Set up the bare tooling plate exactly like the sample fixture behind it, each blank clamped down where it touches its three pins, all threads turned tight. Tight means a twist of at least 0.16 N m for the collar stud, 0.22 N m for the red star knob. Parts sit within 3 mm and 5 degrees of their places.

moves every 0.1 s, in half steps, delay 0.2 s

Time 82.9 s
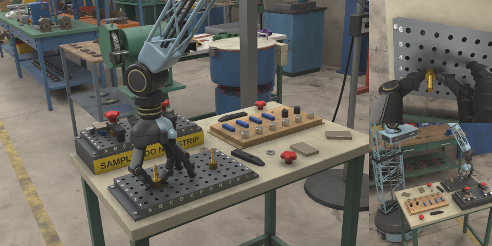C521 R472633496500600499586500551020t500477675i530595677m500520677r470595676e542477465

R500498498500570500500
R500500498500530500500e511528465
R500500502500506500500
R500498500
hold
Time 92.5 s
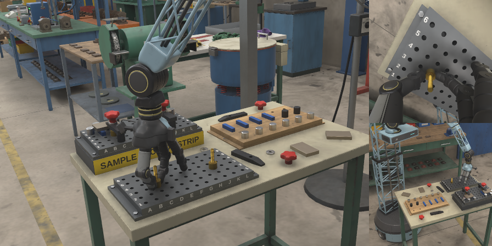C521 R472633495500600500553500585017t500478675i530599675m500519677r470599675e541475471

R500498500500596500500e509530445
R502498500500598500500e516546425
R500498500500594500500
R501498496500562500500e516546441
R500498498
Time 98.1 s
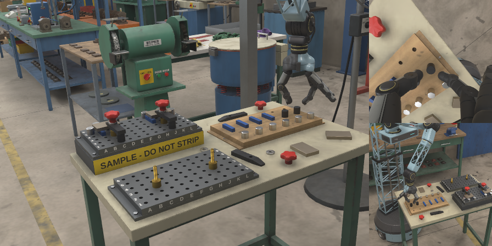C521 R597625625500600499597500475034t500470676i530623659m500528678r470625657e560471558

hold
Re518478520
Re535454539
Re546446548
R502498500e549450547
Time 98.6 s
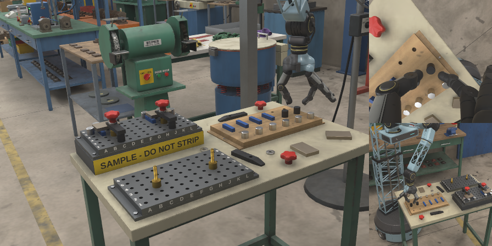C521 R597625625500600500597500475034t500470676i530623659m500528678r470625657e561469559

Re550454547
Re551460545
R502500500e551464543
Re551468541
Re550472539
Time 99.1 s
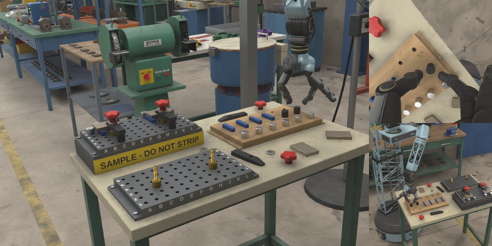C521 R597625625500600500597500475034t500470676i530623659m500528678r470625657e574457571

Re546476534
R500500500500502500500e546478532
Re545482530
Re541486527
Re537488525
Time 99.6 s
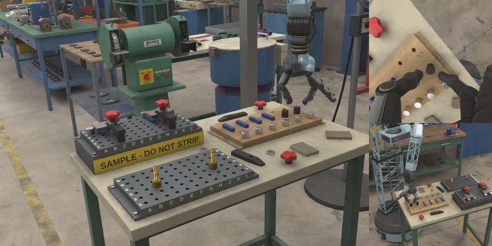C521 R597625625500600500597500474034t500470676i530623659m500528678r470625657e586450581

Re535490523
Re534490520
Re534492520
Re530494518
hold
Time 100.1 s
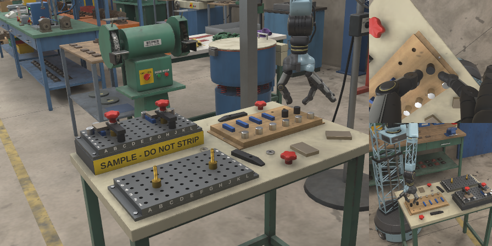C521 R597625625500600500597500474034t500470676i530623659m500528678r470625657e596447587

hold
hold
R500518500
R502536500
R502540500
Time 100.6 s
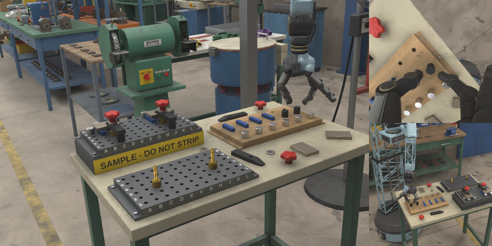C521 R597625625500600500597500474034t500470676i530623659m500528678r470625657e599446589

R500530502
R500516500
hold
hold
hold
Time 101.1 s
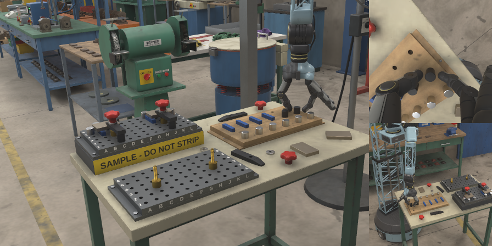C521 R597633625500600500597500474034t500470676i530623659m500528678r470625657e599453592

Rt500504500i500502498m500497501
Rt500505500m500496501
Rt500505500m500496500
Rt500505500m500494500
Rt500503499i500502498m500495498r500499501
Rt500506498i500499500m500490497r500496504
Rt500510496i500495504m500485494r500493506
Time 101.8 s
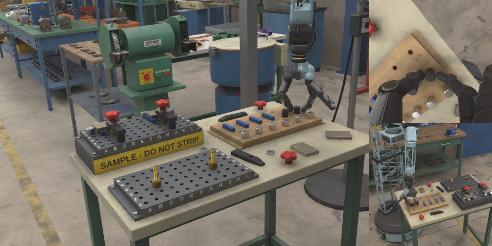C521 R597633625500600500597500474025t500475676i530622659m500524678r470625657e599453592

Ri500493506m500485495r500492507
R500492500t500510497i500494505m500485495r500490508
R500476500i500495503r500492505e501480494
R500466500i500495503r500494505e501470490
R500464500i500497502e500468488
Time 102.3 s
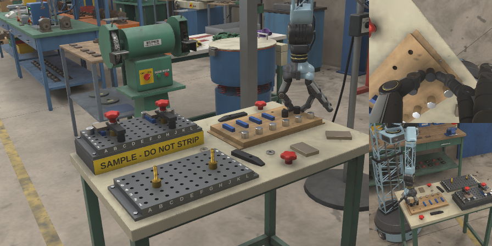C521 R597633625500600500597500474020t500477675i530614666m500520677r470615665e599453592

R495462489500498498500r500493504e494466481
R481452473500496498500e488454470
R464448447500494500500e475450459
R448450421500490500500r500494503
R438462403500488500500
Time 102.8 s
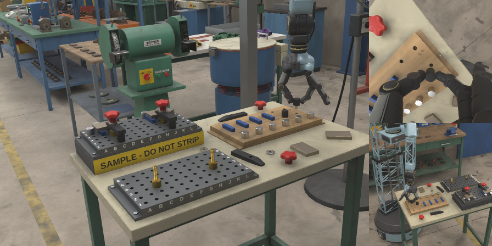C521 R595623623500600500597500475020t500478675i530605672m500521678r470605672e599444588

R429478394498486500500r500495502
R427488390498486500500r500496502
R427490390500486500500r500496502
R428492388498486498500
R428494388498486498500
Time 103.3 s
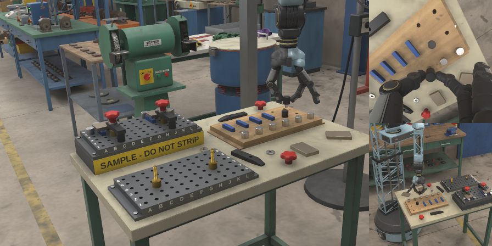C521 R579614599500600500599500486020t500478675i530605672m500521678r470598675e588433573

R425496390500486500500
R427496390500486500500
R427496390500486500500
R426496388498486500500
R426498388500486500500
